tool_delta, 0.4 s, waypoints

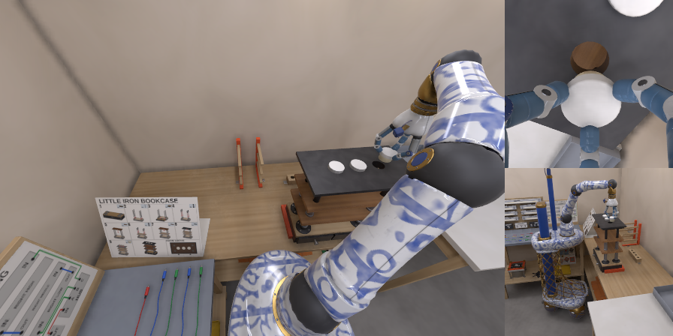R 469 368 439, 3 100 3, -7 -3 100, 42, tips 0 -27 145, 26 16 146, -25 15 146. Base. Head -6 46. Camera 1607, 0 72 70, 100 0 0

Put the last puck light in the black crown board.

R514491505501501500485t500531483i460477470m540477471
